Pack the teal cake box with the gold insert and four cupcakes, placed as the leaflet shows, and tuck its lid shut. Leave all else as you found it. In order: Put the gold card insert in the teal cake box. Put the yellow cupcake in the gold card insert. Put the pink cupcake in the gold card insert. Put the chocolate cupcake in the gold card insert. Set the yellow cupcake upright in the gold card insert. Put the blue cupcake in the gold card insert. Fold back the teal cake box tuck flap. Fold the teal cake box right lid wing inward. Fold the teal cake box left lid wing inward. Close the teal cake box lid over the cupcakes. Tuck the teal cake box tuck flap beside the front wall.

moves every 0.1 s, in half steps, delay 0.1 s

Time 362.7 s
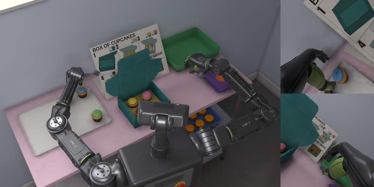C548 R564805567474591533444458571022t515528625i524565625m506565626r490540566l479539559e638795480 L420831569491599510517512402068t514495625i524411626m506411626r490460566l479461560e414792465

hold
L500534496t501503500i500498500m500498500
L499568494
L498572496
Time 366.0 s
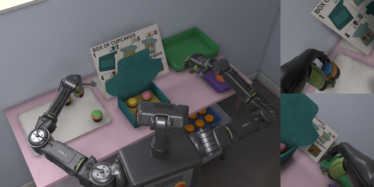C548 R564805567474591533444458571022t515528625i524565625m506565626r490540566l479539559e638796480 L423824547492599513503513401052t515488624i524421626m506422625r490460562l478461556e399791448

L575480417498524498500e480488462
L582486422498524498500e484494470
L589490430500524500500e492494483
L593492437500524500500
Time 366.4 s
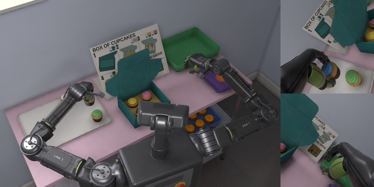C548 R564805567474591533444458571022t515528625i524565625m506565626r490540566l479539559e638796481 L439820529495599514486513402051t515488625i523422626m506423625r490459561l478461556e394789438

L601496446498526498500
L604498456498526498500
L607500470498524498500
L609502486500522500500
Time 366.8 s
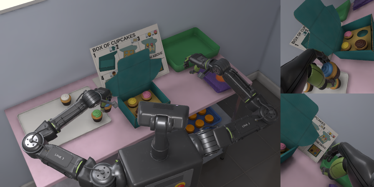C548 R564805567474591533444458571022t515528625i524565625m506565626r490540566l479539559e638797481 L462819519497599514467513406050t515488625i523422626m506423625r490459561l478461556e395788440

L611502503500520500500
L609504520500518498500e557494576
L604504532500516498500e569492577
L600504543500514500500e573496572
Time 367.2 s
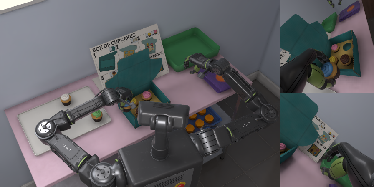C548 R564805567474591533444458571022t515528625i524565625m506565626r490540566l479539559e638796481 L486820521500599514454512412050t515488625i523422626m506423625r490459561l478461556e405787456

L594504550500510500500
L591502556
L585504557
L577502554
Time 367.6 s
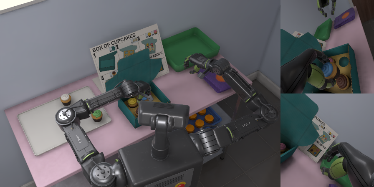C548 R564805567474591533444458571022t515528625i524565625m506565626r490540566l479539559e638796481 L508822533500599513449511415050t515488625i523422626m506423625r490459561l478461556e423787471

L559502544
L542502531
L520498516
hold
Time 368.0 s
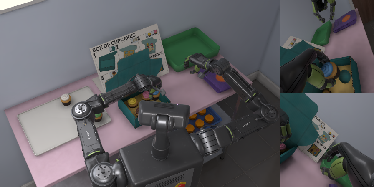C548 R564805567474591533444458571022t515528625i524565625m506565626r490540566l479539559e638796481 L520823542500599513449512415050t515488625i523422626m506423625r490459561l478461556e438787479

hold
L498498498
L498504498t499496499i501501500
L496532496e498512500
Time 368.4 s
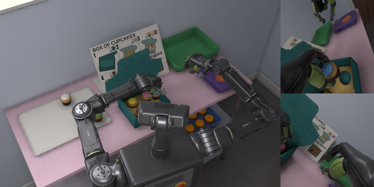C548 R564805567474591533444458571022t515528625i524565625m506565626r490540566l479539559e638796481 L520823542500599514449512415050t515488625i523422626m506423625r490459561l478461556e439787479

L493560493502502500500e490528497
L493576495e492540497
L496578496
L498564498
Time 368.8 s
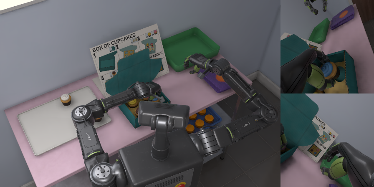C548 R564805567474591533444458571022t515528625i524565625m506565626r490540566l479539559e638797481 L519837542501599515448513416049t514487624i524422626m506423625r490459561l478461556e437793478

L500546496
L493524495
L489506493
L493500495
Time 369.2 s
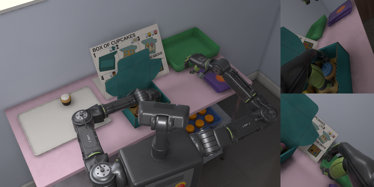C548 R564805567474591533444458571022t515528625i524565625m506565626r490540566l479539559e638797481 L519846541501599515448513416049t515487624i524422626m506423625r490459561l478461556e437800478

L500502498
Lt501497500
Lt501496500i499503500m500503500
hold
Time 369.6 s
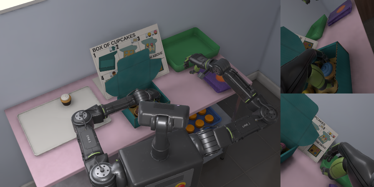C548 R564805567474591533444458571022t515528625i524565625m506565626r490540566l479539559e638797481 L519846541501599515448513416049t514487624i524422626m506423626r490459561l478461556e437800478

hold
Lt501498500i500501500m500501500
Lt500499500i500499500m500499500
Lt500502500i500497500m500497500
Lt500504500i500495500m500495500
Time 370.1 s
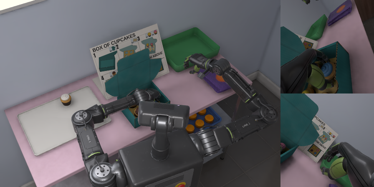C548 R564805567474591533444458571022t515528625i524565625m506565626r490540566l479539559e638797481 L519846541501599514448513416049t514487624i524423626m507423626r490459561l478461556e437800478

Lt500508500i500491500m500491500r500500501l500500501
Lt500509500m500493499r500500502l500500502
Lt501510500i500496499r500501503
Lr500501503l501500502
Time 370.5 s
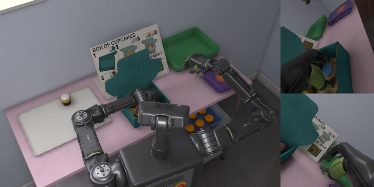C548 R564805567474591533444458571022t515528625i524565625m506565626r490540566l479539559e638797481 L519846541501599515448513416061t514490624i524414626m507415626r490459562l478461557e437800478

L500502496t501507500r500500502
Lt501506500r500500502l501500501
L500482496l500500501
L500446496
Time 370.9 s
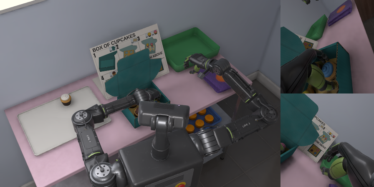C548 R564805567474591533444458571022t515528625i524565625m506565626r490540566l479539559e638797481 L519846541501599514448512415068t515497624i524414625m507414625r490460566l479461559e437800478

L493416493t500497500
L480408484t500494500e483446494
L472414481e475448489
L470428481
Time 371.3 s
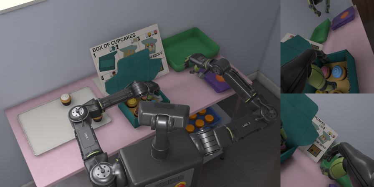C548 R564805567474591533444458571022t515528625i524565625m506565626r490540566l479539559e638796481 L516828540501599515448513416066t515495624i524414625m507414625r490460566l478461559e435791477

L478454484
L489478491
hold
hold
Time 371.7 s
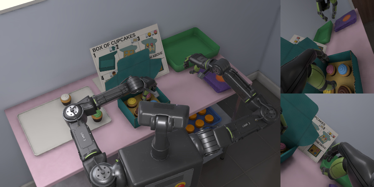C548 R564805567474591533444458571022t515528625i524565625m506565626r490540566l479539559e638796481 L512821537501599515448513416065t515493624i524414625m507414625r490460566l478461559e431786475

hold
Le504516504
Le509544509
L500500498e517564508
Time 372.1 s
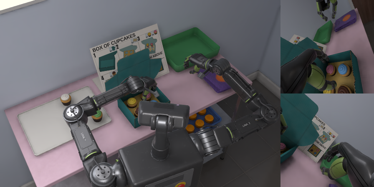C548 R564805567474591533444458571022t515528625i524565625m506565626r490540566l479539559e638796481 L512820537501599515448513416065t515493624i524414625m507414625r490460566l478461559e431787475

Le523570507
L500500496e527568505
Le535568504
Le536562502
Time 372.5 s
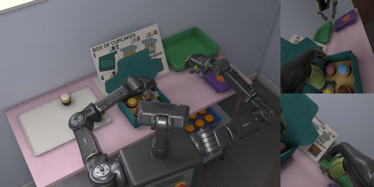C548 R564805567474591533444458571022t515528625i524565625m506565626r490540566l479539559e638796481 L512821537501599515448513416065t515493624i524414625m507414625r490460566l478461559e435802477

L498500498498500500500e526538501
Le512514501
hold
hold
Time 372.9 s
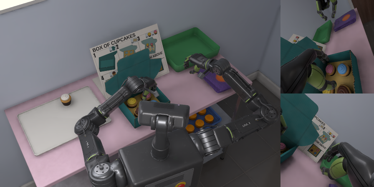C548 R564805567474591533444458571022t515528625i524565625m506565626r490540566l479539559e638796481 L512821538501599514448512415065t515493624i524414625m507414625r490460566l478461559e440811477

hold
B497494501
B493484502
B488473503
B483464504
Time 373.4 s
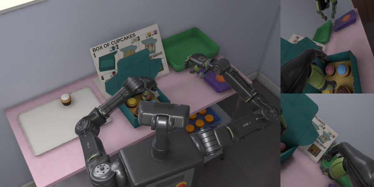C548 R566805567474591533443458571022t515528625i524565625m506565626r490540566l479539559e641796481 L514821537501599514449513415065t515493624i524414625m507414625r490460566l478461559e443811476

B480457505
B478452506
B477449506
B477450506
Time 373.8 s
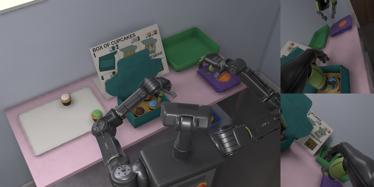C548 R585805567473591533442458570022t515528625i524565625m506565626r490540566l479539559e660795481 L534821536501599514450512415065t515493624i524414625m507414625r490460566l478461559e462811474

B479453506
B481458506
B484465504
B489475503
